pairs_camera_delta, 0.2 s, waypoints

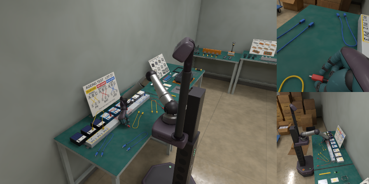R -95 294 1611, 43 88 18, -52 40 -75, 5, tips 15 32 124, 16 61 126, 6 44 74, -10 40 66, -21 39 59. Base. Camera 1040, 0 -88 -47

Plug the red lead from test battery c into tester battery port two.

position x=+0 y=+0 z=+0 grip=-5 thumb thumb_x=+0 thumb_y=+2 thumb_z=+0 index index_x=+0 index_y=-5 index_z=+0 middle middle_x=+0 middle_y=+0 middle_z=+0 ring ring_x=+0 ring_y=+0 ring_z=-1 little little_x=+0 little_y=+0 little_z=+0 | base forward=+0 left=+0 turn_left=+0.0
